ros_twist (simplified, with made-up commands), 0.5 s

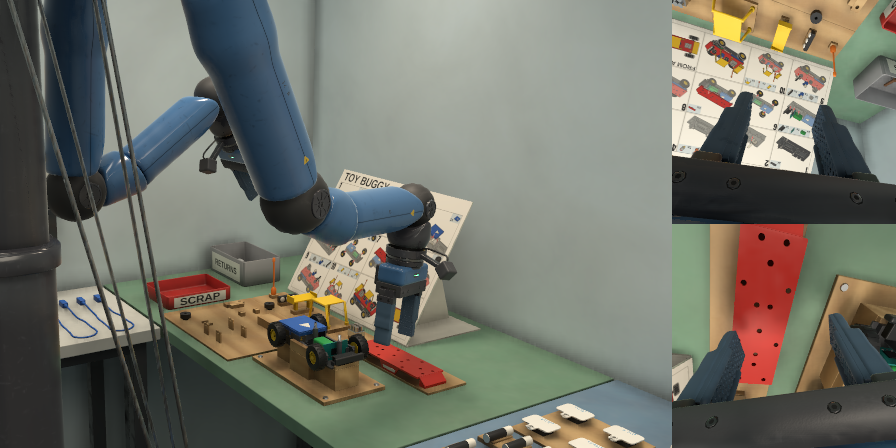R 505 -62 69, -12 0 -99, -91 -39 11, 78. L 441 282 258, 50 7 -87, -14 99 0, 56. Base. Camera -414 -1189 595, 56 80 -23, 82 -57 2

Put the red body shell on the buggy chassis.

right_twist: {linear: {x: 0.024, y: -0.001, z: -0.051}, angular: {x: -0.05, y: -0.19, z: -0.72}}
right_gripper: {position: 0.078}
left_twist: {linear: {x: 0.000, y: 0.000, z: 0.000}, angular: {x: 0.00, y: 0.00, z: 0.00}}
left_gripper: {position: 0.056}
cmd_vel: {linear: {x: 0.000, y: 0.000}, angular: {z: 0.000}}
